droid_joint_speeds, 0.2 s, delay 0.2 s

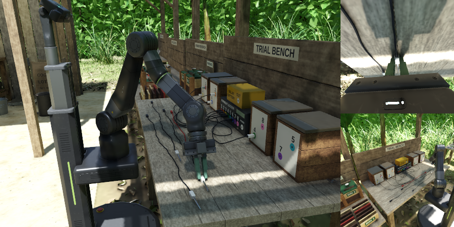R joints 44 38 89 -29 38 66, 382 -489 19, 0 -42 -91, 100 0 1, 12. Torso joints 325. Base. Camera 153 -1291 512, 15 94 -30, 99 -16 -3

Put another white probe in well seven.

[-0.02, -0.10, -0.04, 0.08, 0.14, -0.09, 1.00, 0.000, 0.000, 0.000, 0.00]
